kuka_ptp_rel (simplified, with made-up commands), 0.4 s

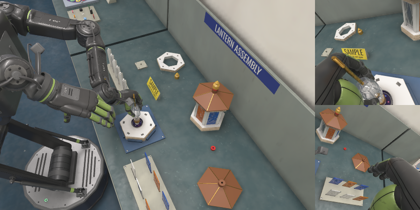R joints 1 127 22 123 107 -60 46, 399 -285 1201, 0 0 -100, 100 0 0, 96, tips 15 -12 123, 21 106 124, 4 106 125, -13 107 122, -28 104 102. L joints 78 -4 -97 77 46 -103 142, 512 -54 901, 19 -12 -97, -55 -83 -1, 28, tips 15 -24 125, 24 -66 126, 5 -67 125, -10 -43 56, -22 -42 51. Torso joints 444. Base. Camera 547 -664 1731, 6 60 -80, 100 -10 0

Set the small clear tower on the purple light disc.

R: PTP_REL {A1 0.06, A2 -0.23, A3 -0.21, A4 0.04, A5 -0.17, A6 0.03, A7 -0.09}
L: PTP_REL {A1 3.77, A2 15.87, A3 -4.44, A4 15.90, A5 -5.12, A6 30.67, A7 -32.88}
L: GRIP(13.3)
